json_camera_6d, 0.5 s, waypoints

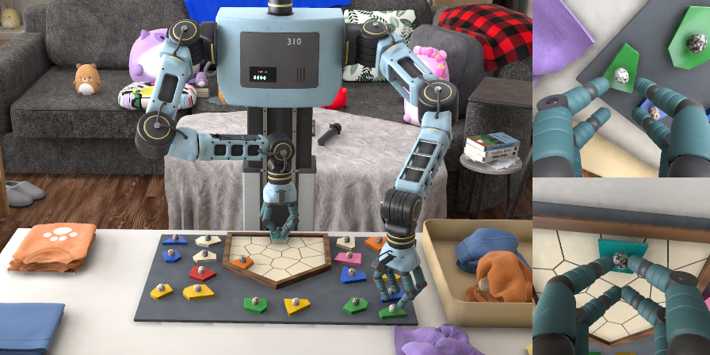R 36 135 2009, 1 95 33, 100 -4 6, 11, tips 19 -14 130, 19 13 131, -19 6 128, -19 -6 128. L 292 259 1728, 5 90 44, -70 -28 66, 24, tips 19 20 131, 19 -20 131, -19 -20 131, -19 20 131. Base. Camera 1755, 0 -92 -39
{"right": {"position": [0.036, 0.135, 2.009], "rotation": [-0.073, -0.324, 0.943, 0.997, -0.037, 0.064], "gripper": 0.011, "thumb": [0.019, -0.014, 0.130], "index": [0.019, 0.013, 0.131], "middle": [-0.019, 0.006, 0.128], "ring": [-0.019, -0.006, 0.128]}, "left": {"position": [0.292, 0.259, 1.728], "rotation": [-0.712, 0.335, -0.617, -0.701, -0.282, 0.655], "gripper": 0.024, "thumb": [0.019, 0.020, 0.131], "index": [0.019, -0.020, 0.131], "middle": [-0.019, -0.020, 0.131], "ring": [-0.019, 0.020, 0.131]}, "base": [0.000, 0.000, 0.000]}

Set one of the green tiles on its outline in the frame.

{"right": {"position": [0.037, 0.147, 2.015], "rotation": [-0.082, -0.325, 0.942, 0.997, -0.040, 0.073], "gripper": 0.000, "thumb": [0.019, -0.004, 0.127], "index": [0.019, -0.002, 0.124], "middle": [-0.019, -0.002, 0.124], "ring": [-0.019, 0.002, 0.124]}, "left": {"position": [0.291, 0.272, 1.733], "rotation": [-0.712, 0.335, -0.617, -0.701, -0.280, 0.656], "gripper": 0.024, "thumb": [0.019, 0.021, 0.131], "index": [0.019, -0.020, 0.131], "middle": [-0.019, -0.020, 0.131], "ring": [-0.019, 0.019, 0.131]}, "base": [0.000, 0.000, 0.000]}
